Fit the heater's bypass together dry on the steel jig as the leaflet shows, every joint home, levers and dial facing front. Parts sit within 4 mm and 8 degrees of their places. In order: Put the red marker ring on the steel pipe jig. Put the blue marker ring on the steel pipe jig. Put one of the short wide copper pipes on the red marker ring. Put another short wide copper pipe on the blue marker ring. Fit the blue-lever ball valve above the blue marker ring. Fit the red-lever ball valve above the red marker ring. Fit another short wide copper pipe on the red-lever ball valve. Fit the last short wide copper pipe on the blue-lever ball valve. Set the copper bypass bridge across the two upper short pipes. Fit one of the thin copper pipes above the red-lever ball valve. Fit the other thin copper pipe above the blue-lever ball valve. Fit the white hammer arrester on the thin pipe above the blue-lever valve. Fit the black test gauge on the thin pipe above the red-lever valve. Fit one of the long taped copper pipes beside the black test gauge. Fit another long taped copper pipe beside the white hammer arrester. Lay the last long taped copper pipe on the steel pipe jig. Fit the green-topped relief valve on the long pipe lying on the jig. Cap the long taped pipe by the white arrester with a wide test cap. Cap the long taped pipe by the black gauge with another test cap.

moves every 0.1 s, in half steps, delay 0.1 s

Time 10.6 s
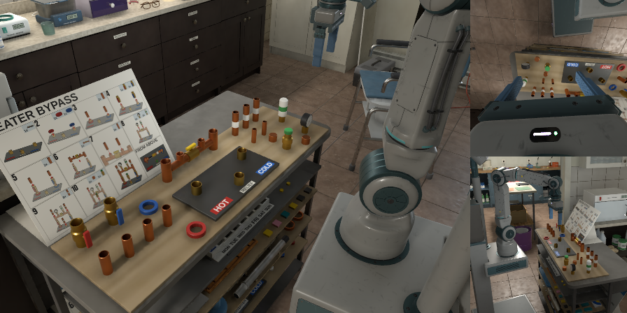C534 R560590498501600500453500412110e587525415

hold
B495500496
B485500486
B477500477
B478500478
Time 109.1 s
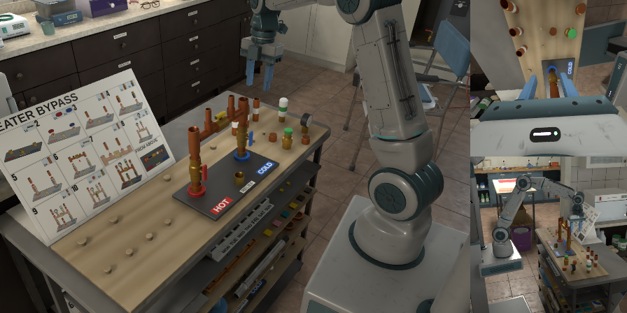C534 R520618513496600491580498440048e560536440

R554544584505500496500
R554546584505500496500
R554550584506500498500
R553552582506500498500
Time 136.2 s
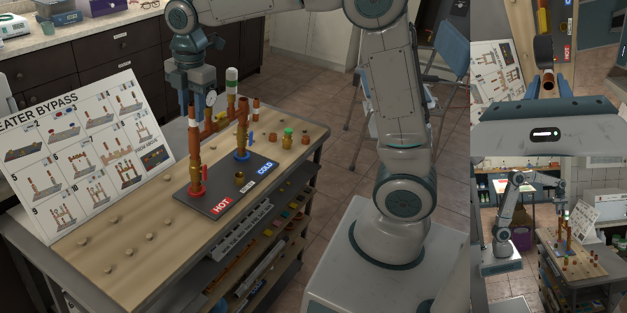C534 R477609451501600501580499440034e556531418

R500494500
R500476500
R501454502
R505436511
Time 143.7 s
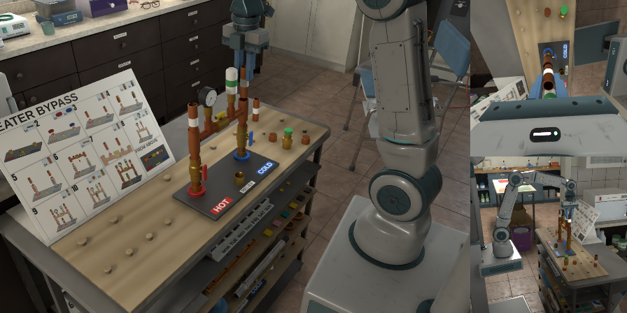C534 R508602491501600499580498440022e565530426

R500522500
R500522500
R500518500
R500514500
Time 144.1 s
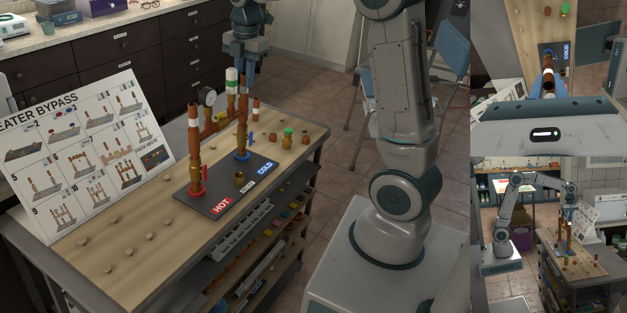C534 R508607491501600499580498440022e565530427

hold
hold
hold
R500504500500500500512
hold
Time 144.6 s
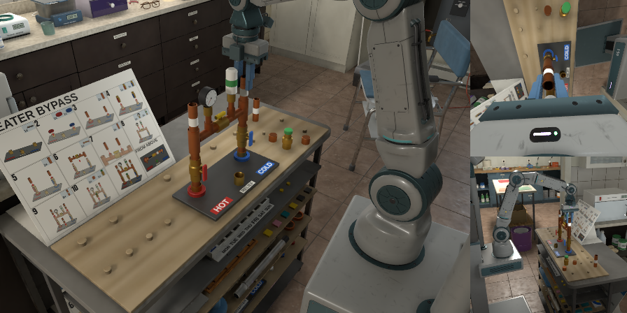C534 R508609491501600499580498440022e564530427

hold
hold
R500486500
R500464500
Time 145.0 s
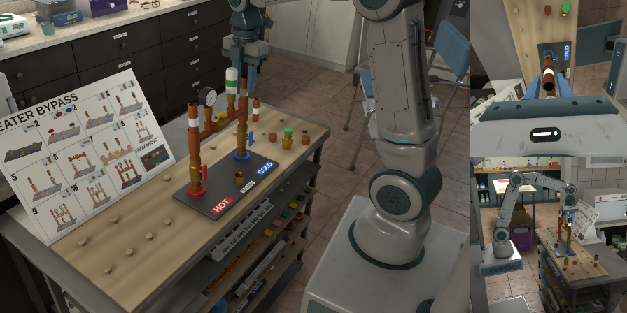C534 R508609491501600499580498440034e564530427

R502448504500502500500
R505448513500510500500
R507460527498520501500
R508476540497528503500
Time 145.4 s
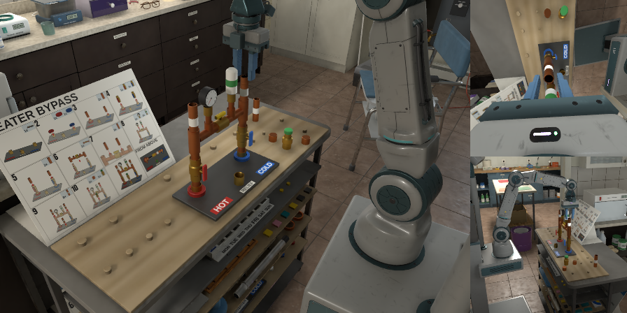C534 R509599493501600499577499436034e565530427

R510488546497534503508
R512496549497536503500
R510508550497538503500
R511524552499538503500
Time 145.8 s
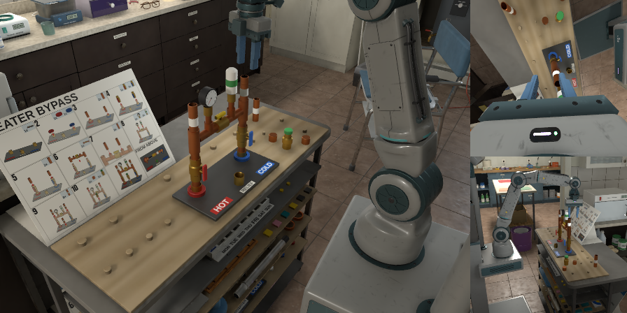C534 R510597501498600497561499421042e563532432

R510536550499536503500
R512544549500536504500
R512546551500538504500
R512548549500538504500
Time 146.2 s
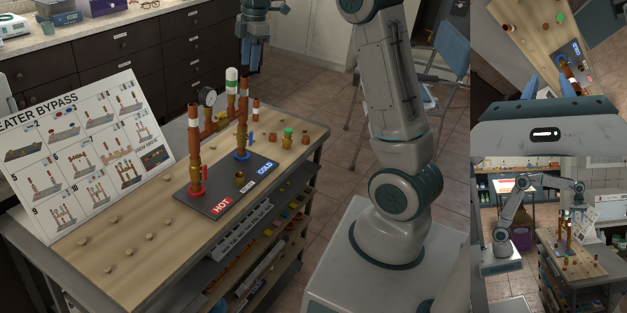C534 R512603512495600497538499408042e560535438

R510548550500536504500
R511548552500536504500
R511548552500536504500
R512546549500536504500
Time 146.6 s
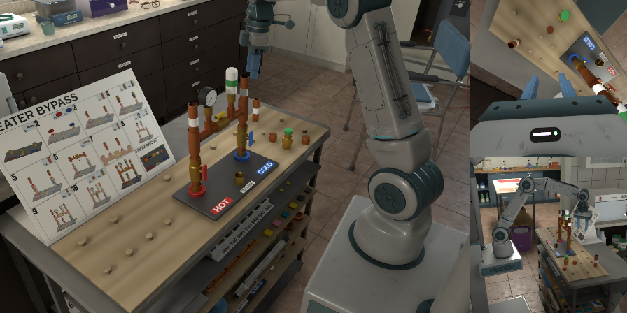C534 R515613522492600498512499401042e557539445

R512546549500536504500
R511548552502538504500
R511548552502538504500e480528530
R512546551502536504500
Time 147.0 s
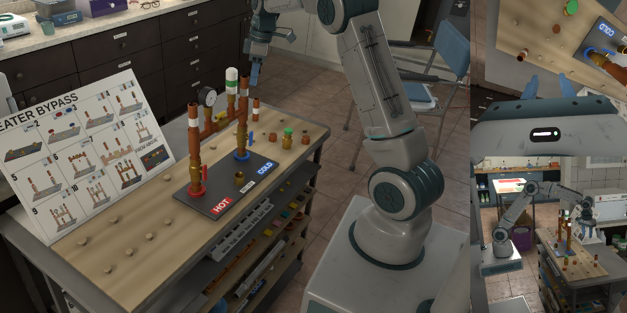C534 R517625534489599501481499402042e553546454

R510546550502536504500
R512548551502538504500
R512548551503536503500
R512550549503536503500
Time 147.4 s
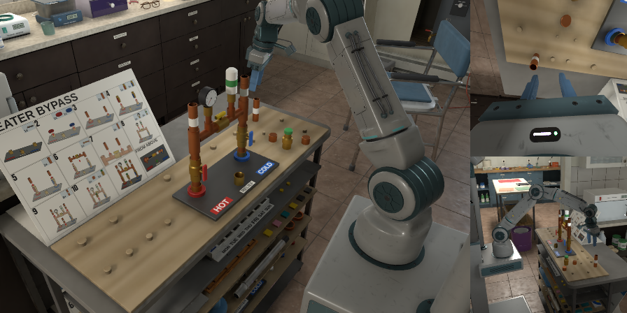C534 R520635545487599505456499410042e550553461

R509548542503530503500
R507542527501520502500
R503528512501508502500
hold
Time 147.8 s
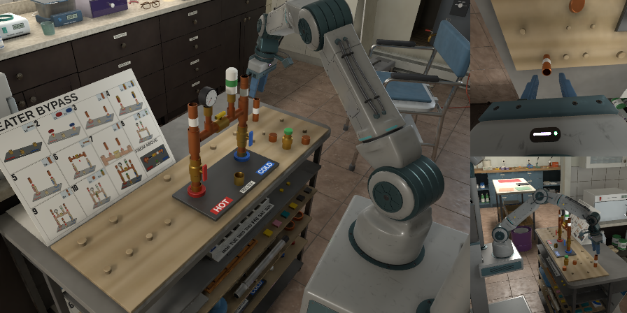C534 R522643552487599509441500419042e549557465

R500502500
hold
hold
R500516500
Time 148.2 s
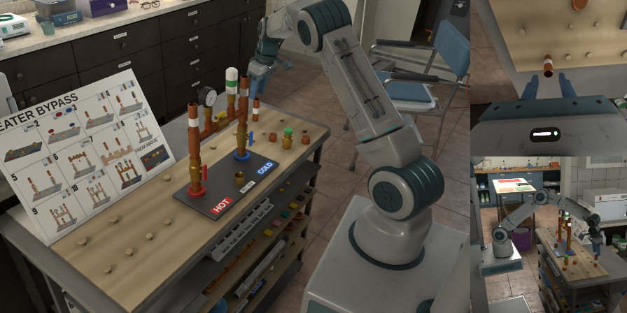C534 R522645553487599509440500420042e549558466

R500534500502502499500
R500544500
R500542500
R500530500
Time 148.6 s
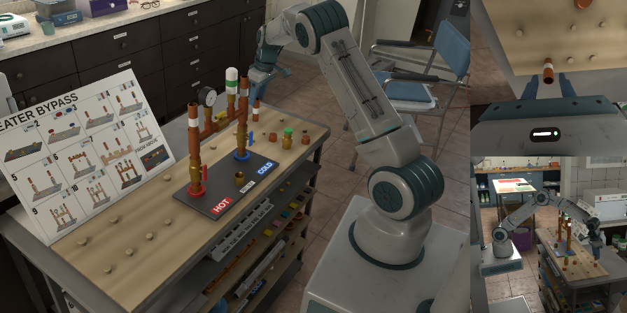C534 R522652553487599510440500420042e548560467

R500518500
R500506500
hold
R500500500500500500460
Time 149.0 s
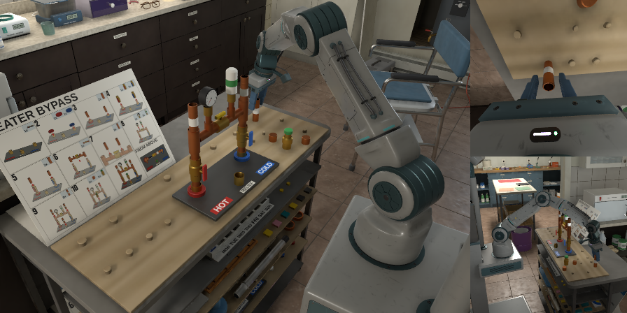C534 R522655553487599510439500420042e547561468

R499500498500500500460
R500500500500500500473
hold
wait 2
R499482498
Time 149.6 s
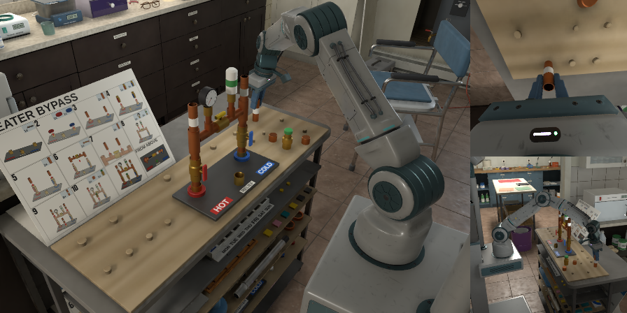C534 R522655553487599510439500420022e547561468

R500466496
R507456480
R513460462
R521458435
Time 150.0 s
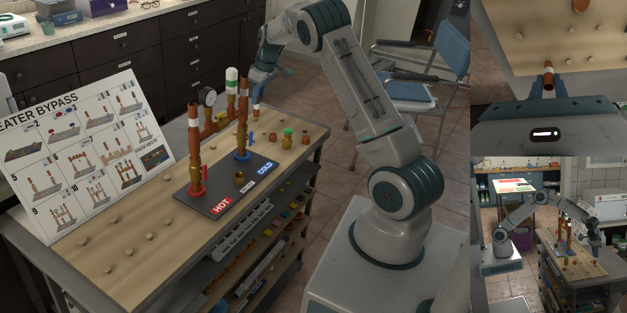C534 R523648549487599510439500420022e549555463

R528460415
R531458403
R531460403
R531460403
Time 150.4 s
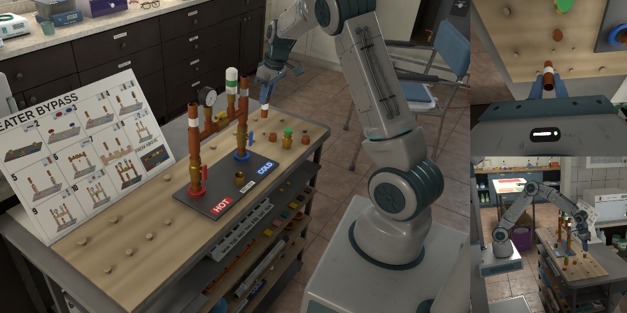C534 R528640533487598511439501420022e554544452

R533462400
R534472398
R530484395
R519496393
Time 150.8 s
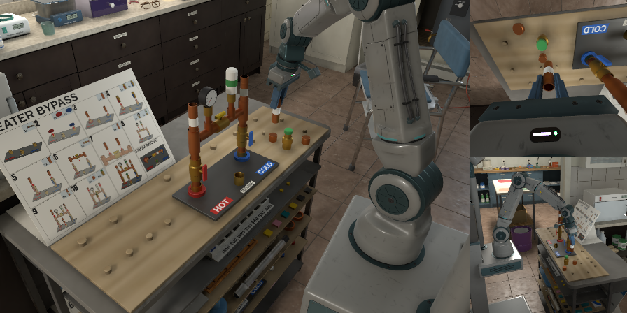C534 R535634512487599511439501420022e564533434

R502502393
R476508400
R452510405
R434512413
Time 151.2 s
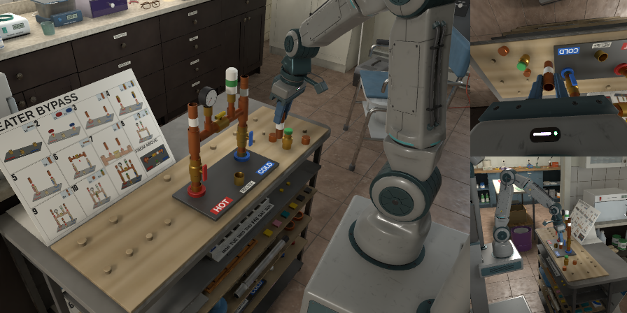C534 R533634490487599511439501420022e574527420

R425512418
R421514422
R419514425
R426512431
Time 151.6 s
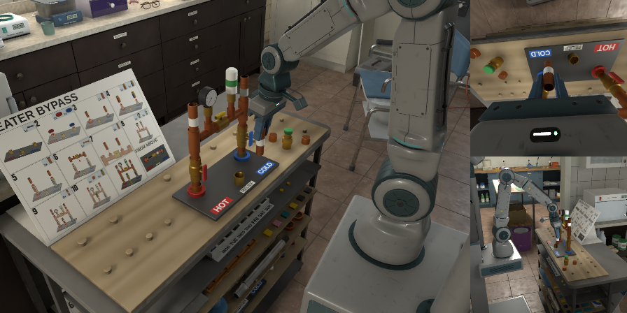C534 R515637471487599511440501420022e573527415

R438512439
R457518459
R476522478
R491516493
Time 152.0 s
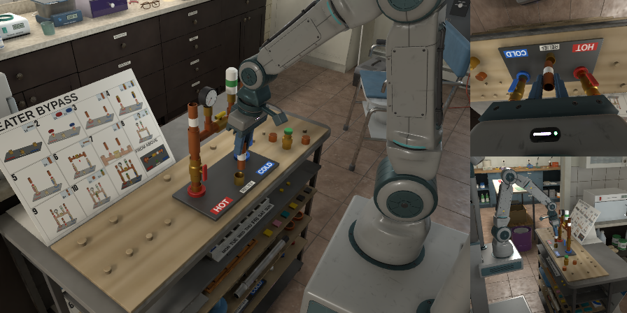C534 R506641462487599511440501420022e569527414

hold
hold
hold
R502510499
R502520499
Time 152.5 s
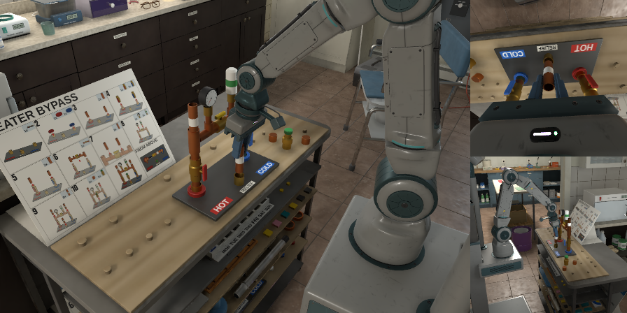C534 R506643462487599511440501420022e567528415

R500524500
R500522500
R500520500
R500520500
